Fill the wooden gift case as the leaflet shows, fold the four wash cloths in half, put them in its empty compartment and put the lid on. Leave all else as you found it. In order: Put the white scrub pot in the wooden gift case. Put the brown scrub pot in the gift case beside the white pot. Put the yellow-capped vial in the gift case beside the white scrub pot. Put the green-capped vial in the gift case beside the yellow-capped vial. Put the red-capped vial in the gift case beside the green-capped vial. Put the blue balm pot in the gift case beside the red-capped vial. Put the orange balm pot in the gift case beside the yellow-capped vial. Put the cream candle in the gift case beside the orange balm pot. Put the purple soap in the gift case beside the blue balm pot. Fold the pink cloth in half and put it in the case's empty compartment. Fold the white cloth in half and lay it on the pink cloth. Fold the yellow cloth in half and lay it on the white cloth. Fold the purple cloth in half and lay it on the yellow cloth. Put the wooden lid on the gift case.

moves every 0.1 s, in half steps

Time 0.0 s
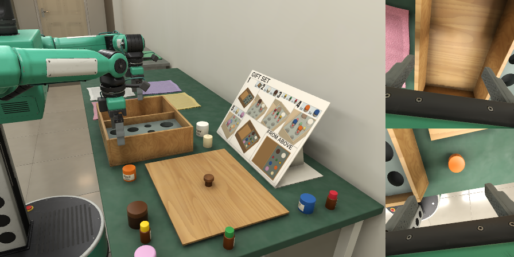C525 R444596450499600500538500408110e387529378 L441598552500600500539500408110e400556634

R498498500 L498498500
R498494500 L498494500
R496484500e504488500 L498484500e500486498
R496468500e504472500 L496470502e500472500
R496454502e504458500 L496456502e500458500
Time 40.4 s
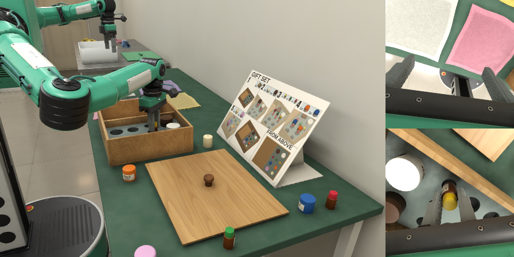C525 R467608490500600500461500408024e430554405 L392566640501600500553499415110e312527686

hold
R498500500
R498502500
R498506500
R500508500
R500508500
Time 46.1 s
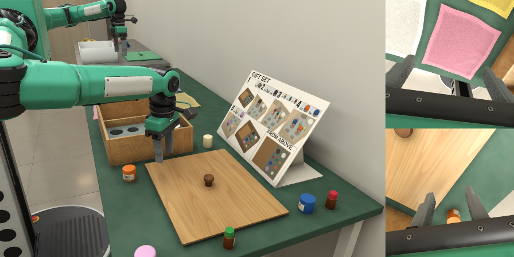C525 R484602429500600500462500408049e423530361 L412566617501600500554499416110e330527665

B522435500
B523433500
B523433500
B523435500
B521439500
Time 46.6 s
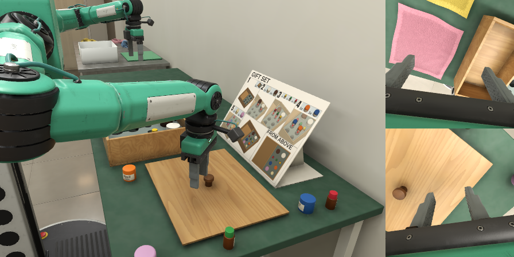C525 R508602401500600500462500408049e447530334 L436566590501600500553500416110e354527638

B519444500
B517451500
B515458500
B512467501
B508477500
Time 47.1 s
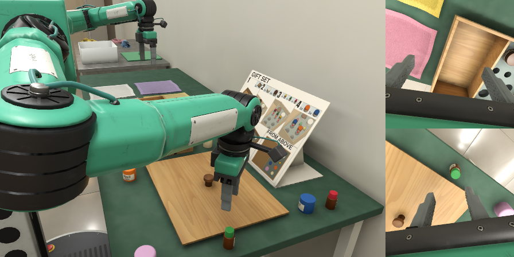C525 R524602383500600501462500408049e464530315 L452566572500600500554500416110e371527619

B504487500
hold
hold
hold
hold
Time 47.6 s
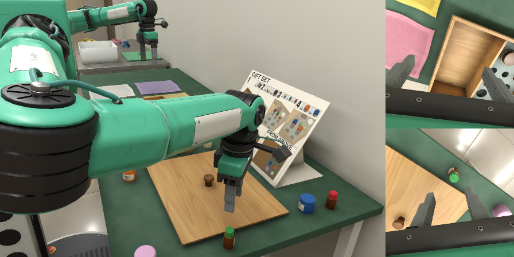C525 R525601382500600500462500408049e466530312 L453566571501600500554499416110e373527616

hold
hold
hold
hold
hold
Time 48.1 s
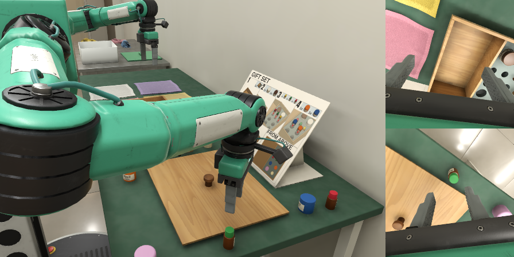C525 R525602382500600500462500408049e466530312 L453566571501600500554499416110e373527616

hold
R498510496
R495520494500500500495
R493532493
R493542493500500500496
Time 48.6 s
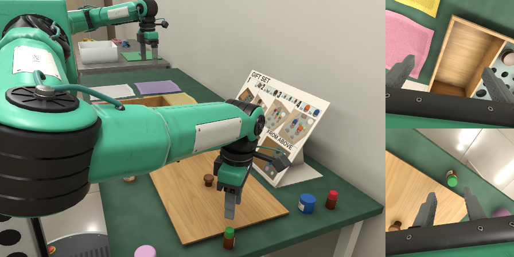C525 R525607381500600500462500408042e466530312 L453566571501600500554499416110e373527616

R493550493
R494554495
R496554496
R496552498
R498542500
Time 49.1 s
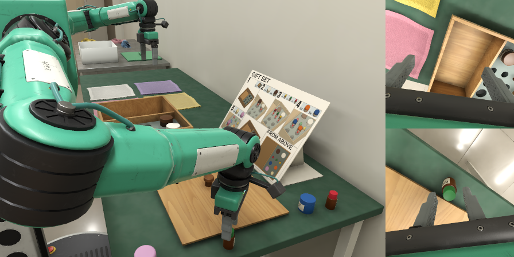C525 R524621380500600500462500408042e468534313 L453566571501600500554499416110e373527617

R498534498
R498526500
R498518500
R498510500
hold
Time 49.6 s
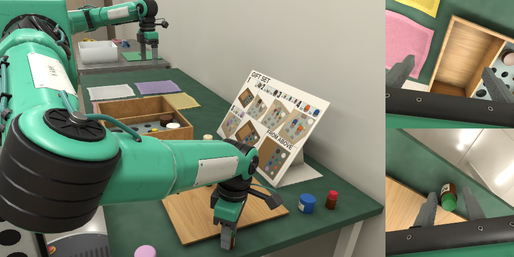C525 R524627380500600500461500408042e469537314 L453566571501600500554499416110e373527617

hold
hold
R498498498500500500460
R498498498500500500460
R498498500500500500463
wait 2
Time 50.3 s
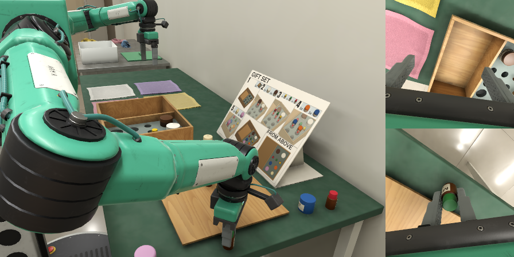C525 R524627380500600500461500408024e469537314 L453566571501600500554499416110e373527617

hold
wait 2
R498478500
R498454500
R500430500
R498418502
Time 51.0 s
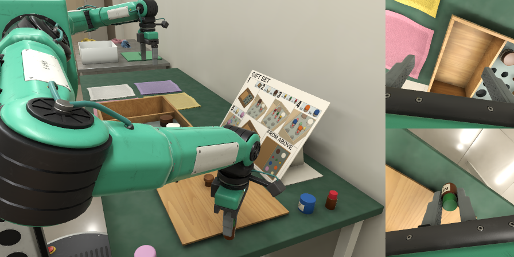C525 R524616380500600500462500408024e467533313 L453566571501600500554499416110e373527616

R500404500
R496396504500502500500
R488400523
R476414546
R464444571
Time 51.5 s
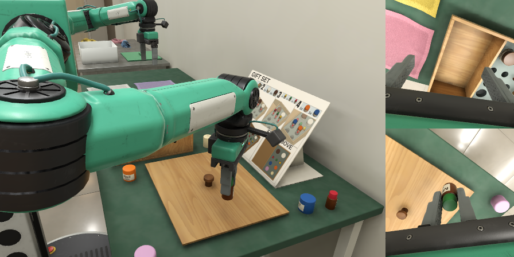C525 R521593386500600500461500408024e465528311 L453566571501600500554499416110e373527616

R456474590
R450494599
R450498599e562556547
R448498597e565554555
R446498599e570554564
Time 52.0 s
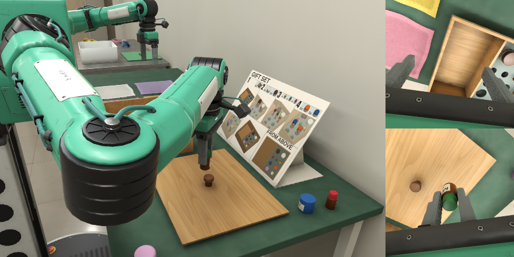C525 R508591411500600499461500408024e479541321 L453566571501600500554499416110e373527616

R448500599e571560576
R448500599
R448498599
R448498597
R448498597502500502500e565522605
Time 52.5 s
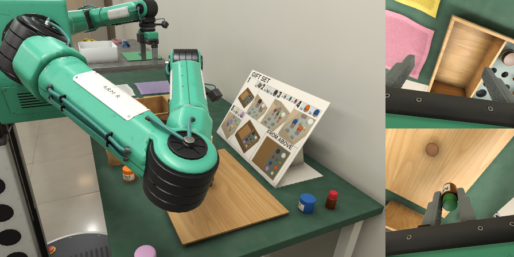C525 R495591437500600499461500408024e497556344 L453566571501600500554499416110e373527616

R448498597e567492605
R448498597e566476609
R448500595e554486618
R448498595e547484620
R448498597e539484625
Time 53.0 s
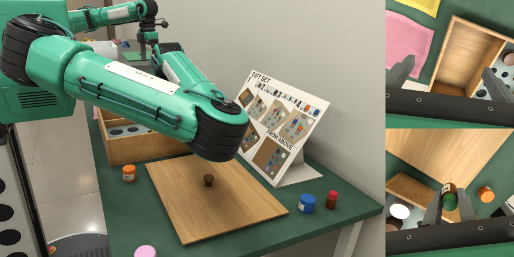C525 R482591462500600500461500408024e513553374 L453566571501600500554499416110e373527617

R450498597e527492626
R448498595e521486623
R448498595e513476625
R450498595e503484622
R450500595
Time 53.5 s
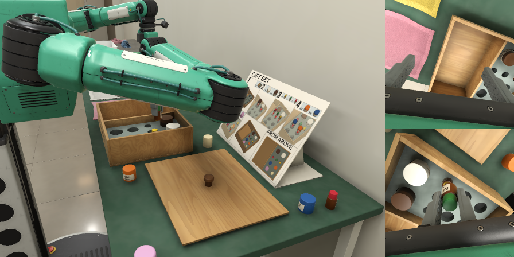C525 R470592488500600499461499408024e518549407 L453566571501600500554499416110e373527616

R452504591
R458524574
R469546555
R483560530
R493562509
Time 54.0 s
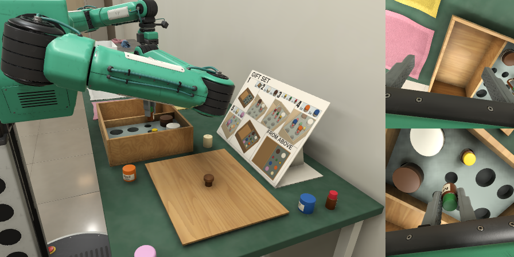C525 R462602503500600500461500408024e513554427 L453566571501600500554499416110e373527617

R498550498
R500536496
R500518496
hold
hold
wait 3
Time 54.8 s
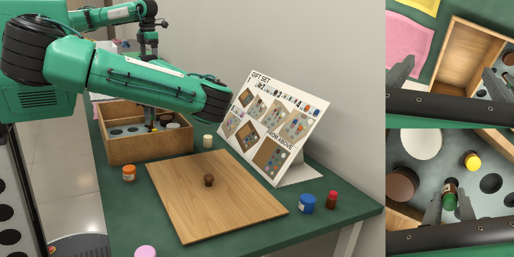C525 R462608503500600500461500408024e512558426 L453566571501600500554499416110e373527616

R500498496
hold
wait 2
R500500496
R499504494
R499508492
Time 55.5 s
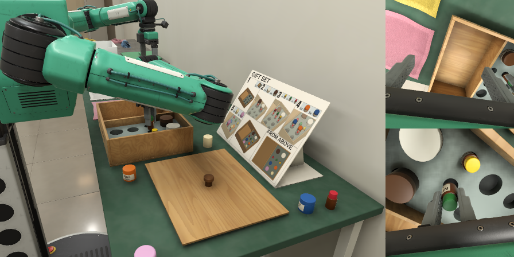C525 R462609503500600500461500408024e512558425 L453566571501600500554499416110e373527616

R499508492
R499508494
R500508498
R500510498500500498500
R500510498
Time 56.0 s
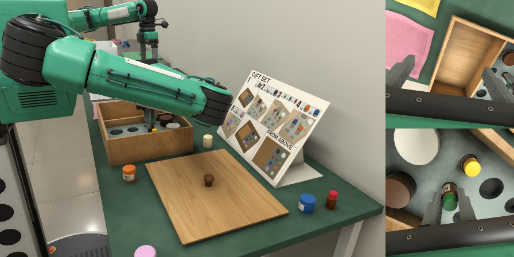C525 R462612502500600500461500408024e512560424 L453566571501600500554499416110e373527616

R498510498
R498510498
R498510498
R500510496
R500508496
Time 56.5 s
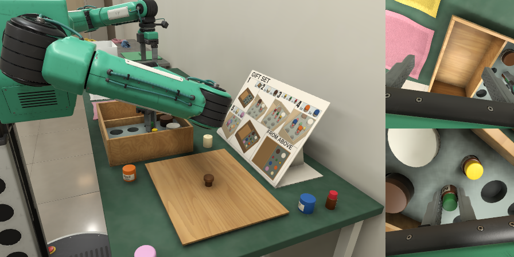C525 R462615502500600500461500408024e511561424 L453566571501600500554499416110e373527616

R500508498
R500506498
hold
R498500498
hold
hold
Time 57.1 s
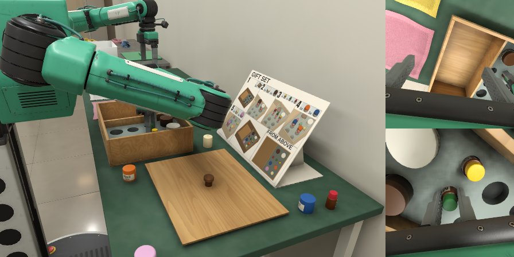C525 R462616502501600500461500408024e511562424 L453566571501600500554499416110e373527616

hold
R500500496500500500510
hold
hold
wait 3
R498480498
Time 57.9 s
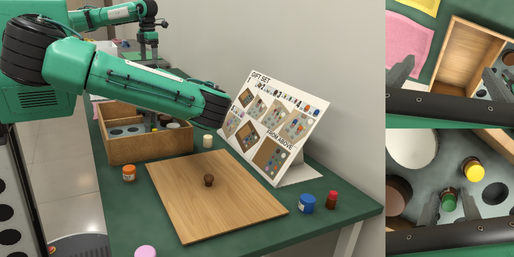C525 R462616502500600500461500408034e511562424 L453566571501600500554499416110e373527616

R500458498
R502434498
R505422494
R528430473
R554446451500500502503
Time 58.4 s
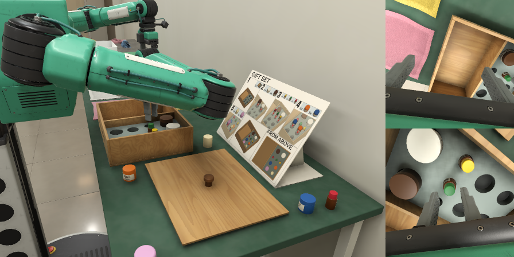C525 R464601500501600500461500408034e514554423 L453566571501600500554499416110e373527616

R572470433
R578490429
R580498429
R582498429
R582498427
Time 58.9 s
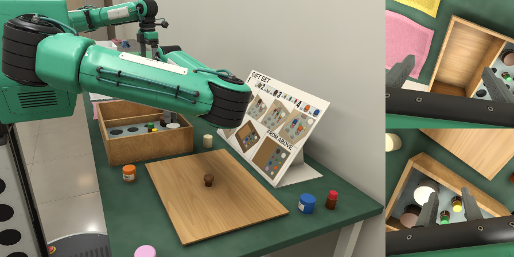C525 R485597483500600500461500408037e518549396 L453566571501600500554499416110e373527616

R580500427
R582500427498500498503
R582500427
R582500427
R580500427
